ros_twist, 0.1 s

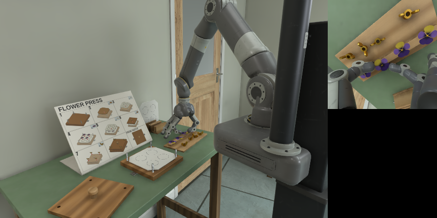R 551 -57 830, 0 -1 -100, 34 94 -1, 33, tips 0 -30 158, 30 116 164, 0 26 160, -30 116 164. Base. Camera -293 671 1279, 79 -55 -27, -58 -81 -3

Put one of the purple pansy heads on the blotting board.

twist: {linear: {x: -0.033, y: 0.117, z: 0.082}, angular: {x: 0.00, y: -0.01, z: -0.17}}
gripper: {position: 0.029}
thumb: {thumb_x: 0.000, thumb_y: 0.000, thumb_z: 0.000}
index: {index_x: 0.000, index_y: 0.000, index_z: 0.000}
middle: {middle_x: 0.000, middle_y: 0.000, middle_z: 0.000}
ring: {ring_x: 0.000, ring_y: 0.000, ring_z: 0.000}
cmd_vel: {linear: {x: 0.000, y: 0.000}, angular: {z: 0.00}}
